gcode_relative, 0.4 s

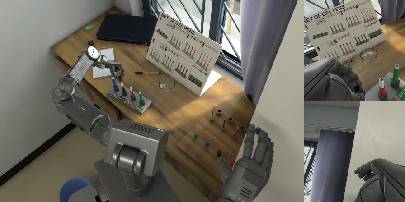R 235 -120 1640, 53 74 -42, 65 -3 76, 81, tips 13 -10 103, 18 89 104, 3 90 105, -11 90 102, -24 88 86. L 246 669 1045, 1 -38 -93, -98 -21 7, 11, tips 13 -27 105, 20 -51 105, 5 -50 105, -8 -34 54, -17 -33 49. Base. Camera 5 -276 2165, 22 53 -82, 87 -49 -8

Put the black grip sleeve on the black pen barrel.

T2 G91 G1 X1.8 Y-1.6 Z-0.5 A0.0 B0.0 C0.0 S7.3
